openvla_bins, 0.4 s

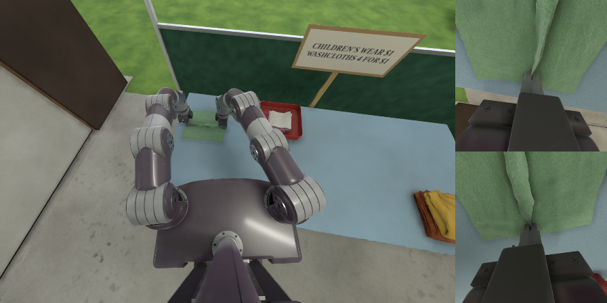R -23 -154 979, 0 41 91, 10 -91 41, 2. L -248 -174 988, -1 42 91, -11 90 -42, 3. Base. Camera 836, 0 -42 -91

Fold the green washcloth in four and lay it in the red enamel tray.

128 118 107 128 128 128 0 129 119 107 128 128 128 0 128 128 128
